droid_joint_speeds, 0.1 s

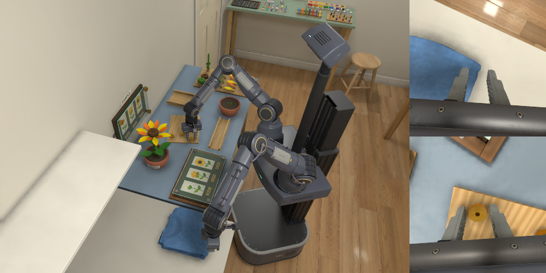R joints 44 48 40 99 -64 56 -67, 470 -317 21, 0 0 -100, 99 11 0, 36. L joints -18 55 -70 77 37 66 121, 522 397 130, 0 0 -100, 21 98 0, 28. Torso joints 498. Base. Camera 697 913 1335, -17 -67 -72, -98 22 2

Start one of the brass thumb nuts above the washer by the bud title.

[0.01, -0.01, 0.02, -0.01, 0.03, 0.03, -0.03, 1.00, 0.00, 0.00, 0.00, 0.00, 0.00, 0.00, 0.00, 0.75, 0.000, 0.000, 0.000, 0.00]
